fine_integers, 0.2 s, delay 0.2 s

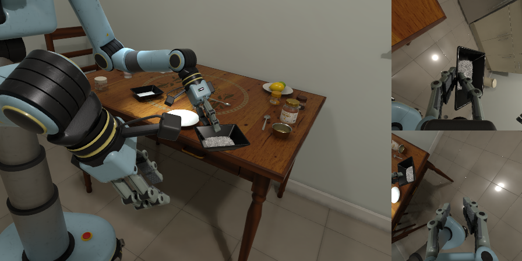R 631 -83 248, 20 51 -84, 57 -75 -32, 30. L 552 298 159, 67 -16 -72, 55 -54 63, 4. Camera 843 -345 559, -42 75 -50, 85 52 7
63054,-8265,24820,-25355,-7388,-4837,2982,55165,29771,15851,22749,11348,7814,366

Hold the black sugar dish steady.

63600,-1778,25992,-24309,-6861,-4051,2984,57006,19061,19512,22856,10219,7418,11
